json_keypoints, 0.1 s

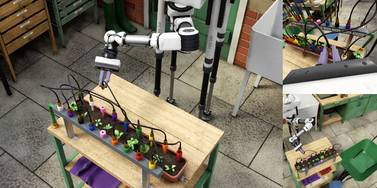R 778 -156 1070, 84 21 -50, 29 -95 10, 14. Base. Camera 1743 504 2199, -63 -30 -72, -43 90 -1
{"arm": {"points": [676.9, -181.0, 1129.0, 773.1, -139.8, 1067.8, 783.2, -172.5, 1071.3]}, "base": [0.0, 0.0, 0.000]}

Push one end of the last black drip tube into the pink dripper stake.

{"arm": {"points": [697.3, -173.8, 1071.9, 804.7, -143.1, 1026.9, 808.6, -163.1, 1027.3]}}
